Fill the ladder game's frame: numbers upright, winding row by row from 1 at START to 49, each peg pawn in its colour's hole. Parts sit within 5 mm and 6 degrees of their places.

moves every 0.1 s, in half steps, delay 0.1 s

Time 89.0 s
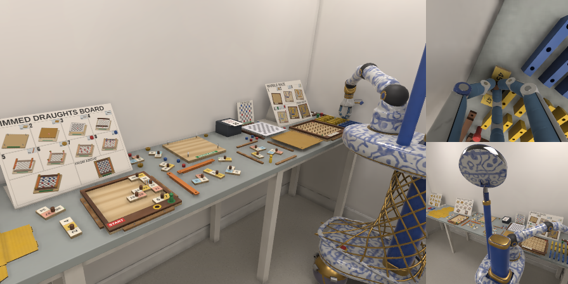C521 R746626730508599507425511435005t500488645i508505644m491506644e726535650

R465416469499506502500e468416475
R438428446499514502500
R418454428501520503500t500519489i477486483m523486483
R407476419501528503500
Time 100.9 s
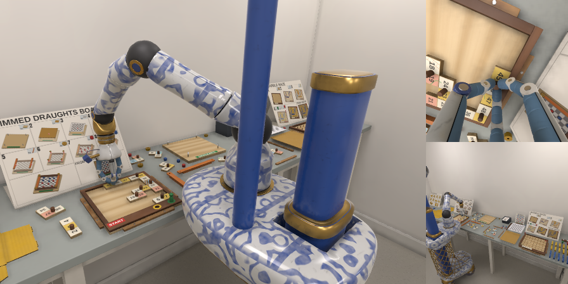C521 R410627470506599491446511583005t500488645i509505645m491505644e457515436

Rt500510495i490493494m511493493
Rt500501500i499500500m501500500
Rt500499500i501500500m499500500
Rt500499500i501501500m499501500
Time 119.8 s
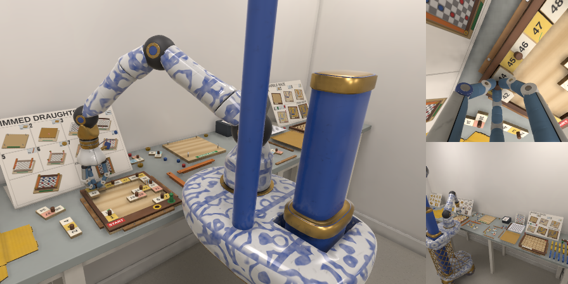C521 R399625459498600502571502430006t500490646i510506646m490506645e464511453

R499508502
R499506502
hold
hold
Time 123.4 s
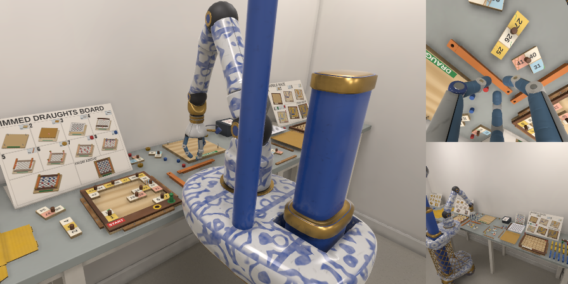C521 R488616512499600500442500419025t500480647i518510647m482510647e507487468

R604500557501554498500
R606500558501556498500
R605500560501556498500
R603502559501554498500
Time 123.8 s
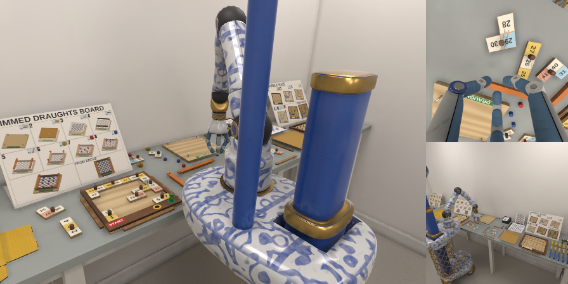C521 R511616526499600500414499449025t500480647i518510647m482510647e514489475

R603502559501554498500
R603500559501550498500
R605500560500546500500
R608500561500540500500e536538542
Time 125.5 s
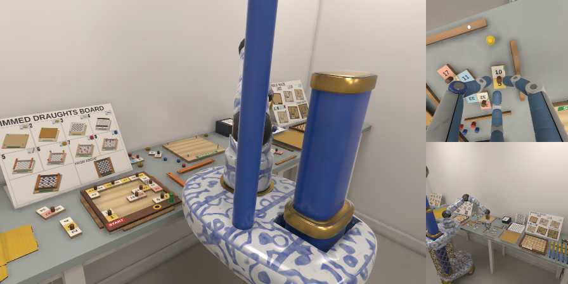C521 R561620555500600500400500506025t500480647i518510647m482510647e535508496

R489524506
R496538500t500503500i497498500m503498500
R500536500t500505500i496497500m504497500
R501526498t500505500i495497500m505497500
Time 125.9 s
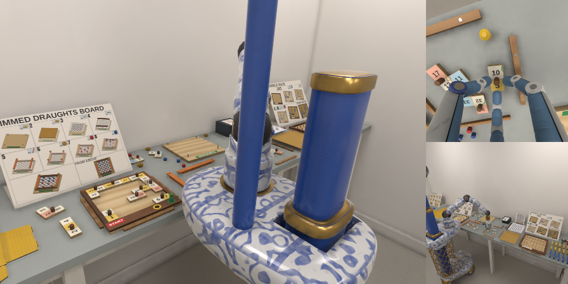C521 R559627556500600500400500506020t500482647i516509647m484509647e535512498

R501514498t500505500i495497500m505497500
Rt500505500i495497500m505497500
Rt500503499i496498498m504498498
Rt500509496i489494494m511494494
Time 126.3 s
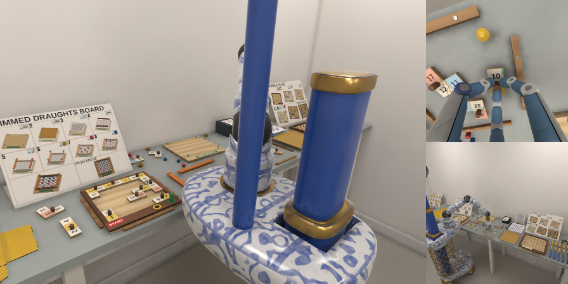C521 R559629556500600500400500506010t500487647i511506647m488507647e535513499

Rt500511494i487492491m514492491
Rt500509495i489494493m512493493
Rt500507497i492495496m509494495
Ri492496496
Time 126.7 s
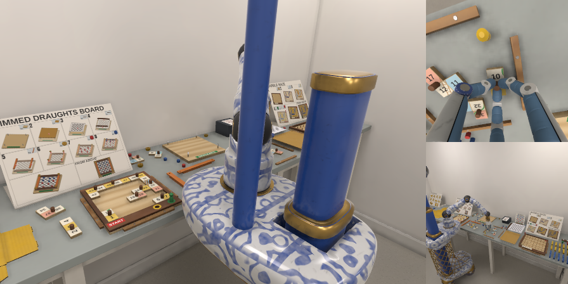C521 R559629556500600500400500506007t500489646i509505645m490506646e535513499

R500496500t500507496i491495495m510494494
R500480500
R496460498500502500500t500507496m509494495
R478444479500506500500
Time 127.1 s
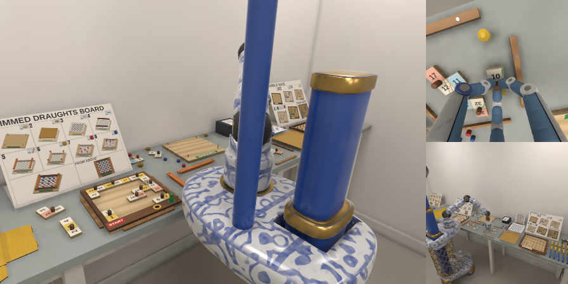C521 R559626556500600500400500506007t500489646i510505646m490506646e535512498

R456442456500512500500t500508496m510493494e460442458
R431456434500526500500t500509496i489494494m511493493
R418476420500542500500t500510495i487493493m513492492
R417490417497556501500t500511494i486493491m514491491
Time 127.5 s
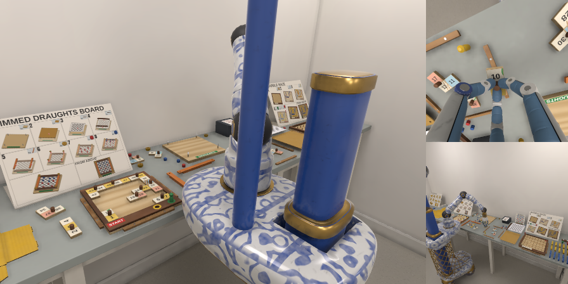C521 R548616545500600501402500521007t500489646i510505646m490506646e528500490

R419496420497564501500t500512494i485492491m515490491
R420500423497570501500i486493491
R422500424497572501500
R424498425497572501500
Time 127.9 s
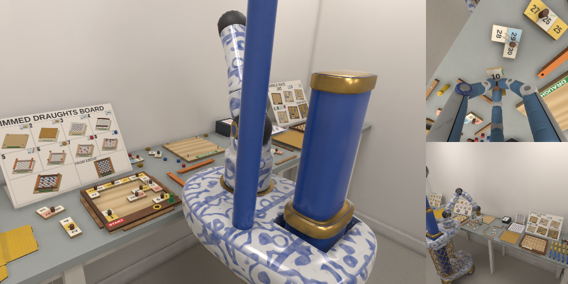C521 R531615528500600500423500564006t500489646i509505645m490506646e516491479

R425498427498572499500t500511494i487493492m514491491e444480449
R423500426498572499500e445482447
R425500427499570502500e453484444
R428500426499570502500
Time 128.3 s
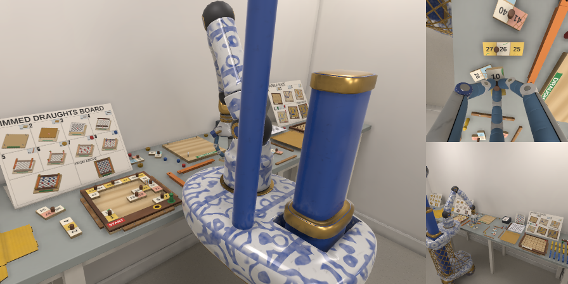C521 R515615511500600500466500594006t500489646i509505645m490506646e505487467

R426500425497570501500t500510495i488494493m513491492
R423498426497572501500
R424498429500570500500
R423498431500570500500
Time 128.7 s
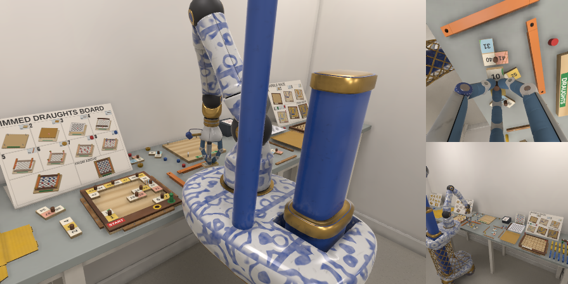C521 R499615495500600500519500598006t500489646i509505646m490506646e496484453

R421498432497572501500
R421500432497570501500
R419500431499572502500
R425498427499570502500e472510420
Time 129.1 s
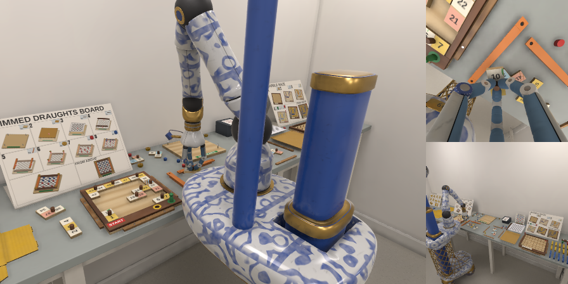C521 R482615480500600499566501575006t500489646i509505645m490506646e489484438

R428498422499570502500
R427500419499568502500
R425500418497564501500
R419502416497552501500
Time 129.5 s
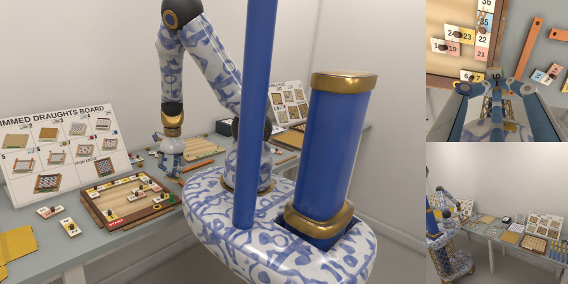C521 R466615462499600499595501533006t500489646i509505645m490506646e484486419

R418508420499540502500
R432522432499524502500
R451534452499512502500
R473534477
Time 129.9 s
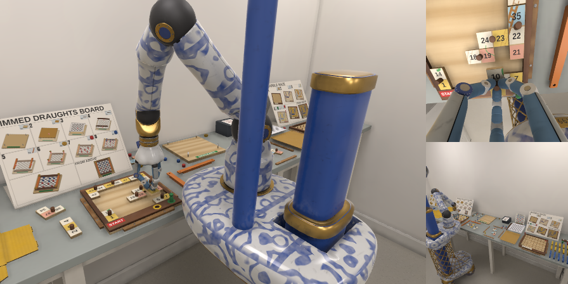C521 R451618446499600499600501508006t500489646i509505645m490506646e480493403

R492526494
R500514500
Rt500507497i493497497m508494495
hold
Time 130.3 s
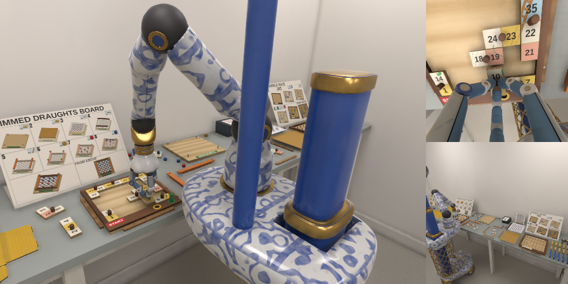C521 R449623444499600499600502507007t500489646i509505646m490506646e476496402

R500500500
Rt500507496
hold
hold
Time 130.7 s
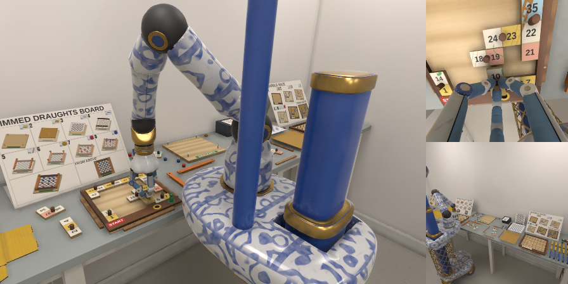C521 R449623444498600499600502507007t500489646i510506646m489506646e476496402

R502504501i493496496m508494495
R501510503501498498500
R501510503i492496496m509493495e490514493
R500506500m509493494
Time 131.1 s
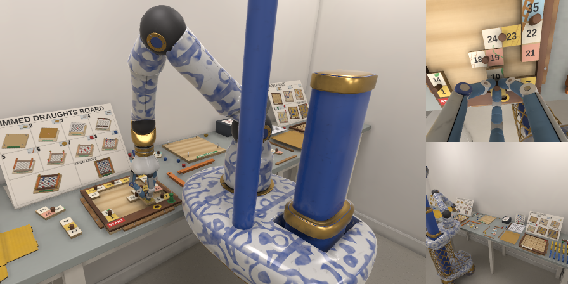C521 R449625444499600499600501508007t500488646i510505646m489506646e475498402

R500506500t500508496
R500506500
R502508501
R504508502
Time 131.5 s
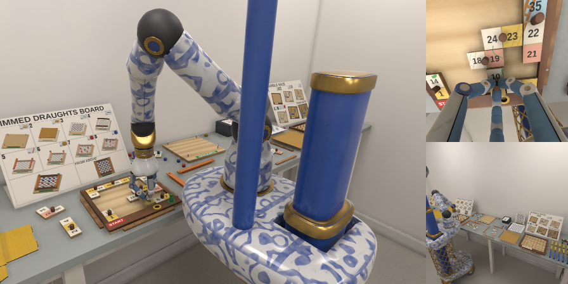C521 R449626444499600499600501508007t500488646i509505646m489506646e474499402

R501508503
hold
R500502500
hold
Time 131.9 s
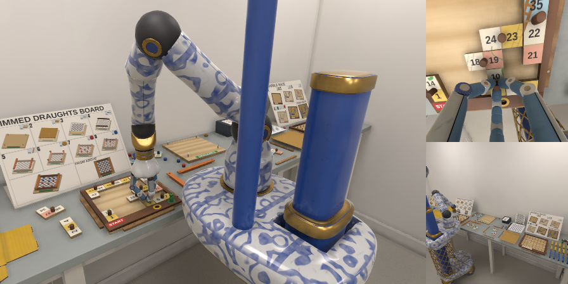C521 R449627445499600499600501508007t500488646i509505646m489506646e473500402

hold
Rt500506497i494497497m507495496
Rt500502499i498499499m502498499
Rt500499500i501500500m499500500
Rt500499500i501501500m499501500
Rt500498500i502501500m498501500
Rt500498500i502501500
Ri502501500m498501500
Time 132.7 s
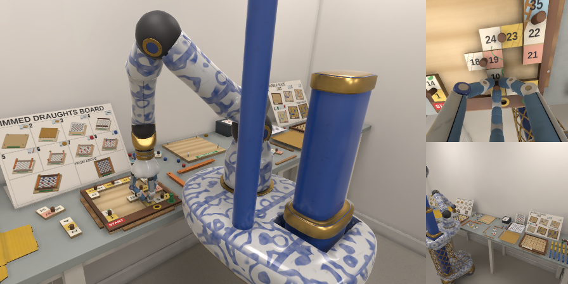C521 R449627445499600499600501508013t500485646i512507646m487507646e473500402

hold
R500498500t500497500i502502500m498501500
R500482500t500493500i505503500m496503500
R498466499500498500500t500495500
R485456489500486500500i504502501m497502501
R470456478500470500500
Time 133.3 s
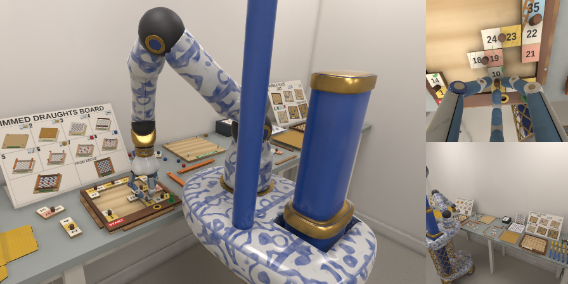C521 R449624445499600499600501508021t500480646i515509646m484509646e475497402

R463470470500450500500
R459484469500434500500
R460492471500426500500
R462494472500424500500
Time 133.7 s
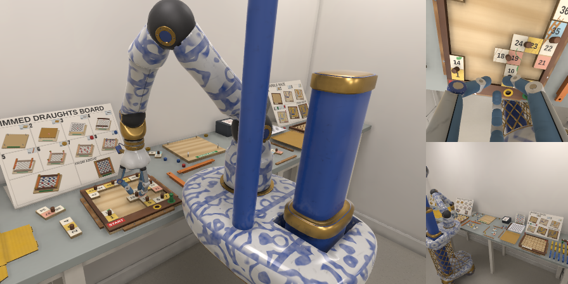C521 R441617438499600499587501549024t500480646i517510647m482510647e480494400

R462496472500426500500e496502500
R462498472500426500500
R465498471500426500500
R466498474499426502500
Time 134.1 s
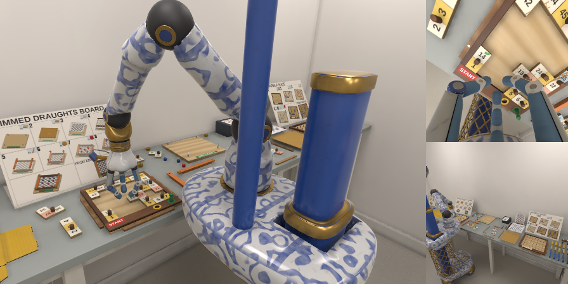C521 R434616432500600500553500585024t500480646i517510647m482510647e479494400

R464498473499424502500
R464500473500424500500
R465500471500426500500
R465498471500426500500
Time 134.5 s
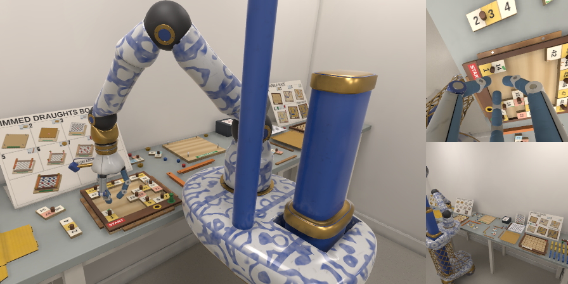C521 R426616426500600500499500600024t500480646i517510647m482510647e478495403

R464498473500424500500e487510505
R464500473500424500500e485512504
R464502473499426502500e485510509
R463500470499426502500
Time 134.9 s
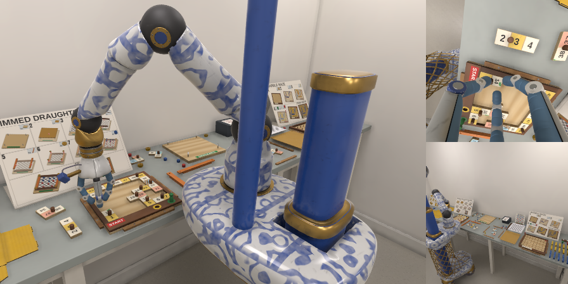C521 R418616420500600500445500584024t500480646i517510647m482510647e475497404

R459500469500426500500
R456502465500434500500
R451506463500452500500
R453510464500472500500
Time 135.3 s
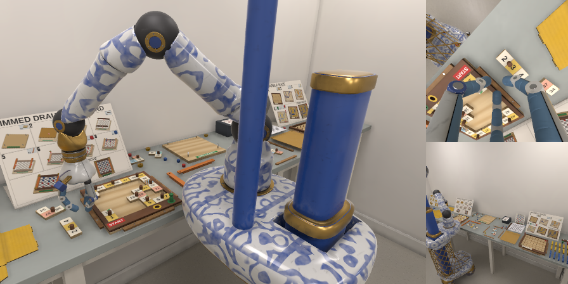C521 R410616413500600500410500544024t500480646i517510647m482510647e471500405

R469516475498488499500
R488518492
R498514499499500502500
hold
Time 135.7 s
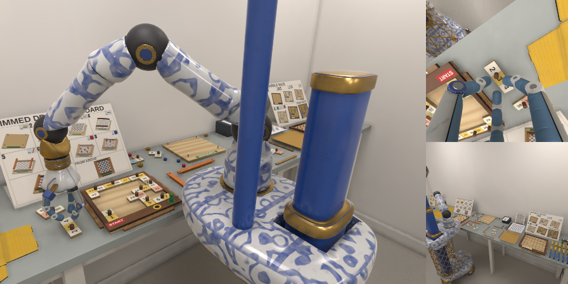C521 R403619408501600500405501532024t500480646i517510647m482510647e466506404

hold
hold
hold
R502518501
R504536502t500502501i497499500m503498500
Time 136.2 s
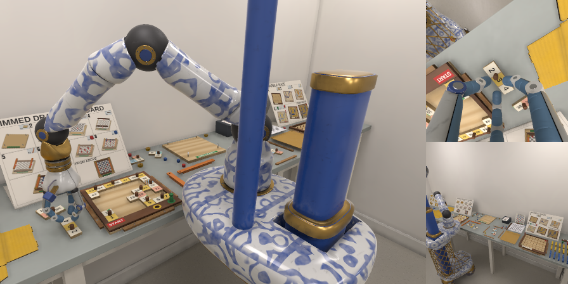C521 R403620407500600500405500532024t500480646i517510647m482510647e466506404

R504540502t500507501i495497500m505497500
R502536501
R502522501t500506500i495497500m505497500
Rt500502499i498499499m502499499
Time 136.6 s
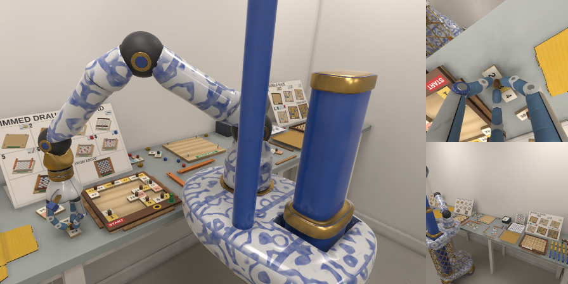C521 R403628408500600500405500532015t500485647i514508647m486508647e463510404

Rt500506497i492496496m508496496
Rt500511495i487493493m513492493
Rt500514493i484491490m517490490
Rt500514493i483490489m518490489
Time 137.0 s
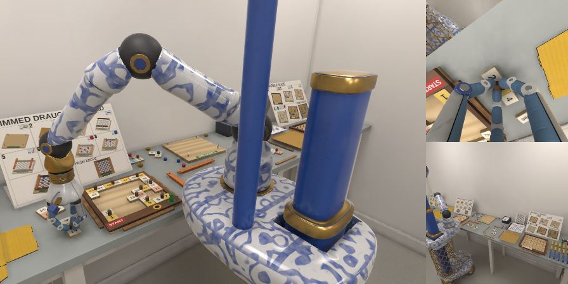C521 R403629408500600500405500532008t500489646i510506646m489506646e463511404

Rt500513493i484490490m517490489
Rt500512494i485491491m515491491
R500496500t500511495i486492492m514492492
R500482500t500510495i487492492
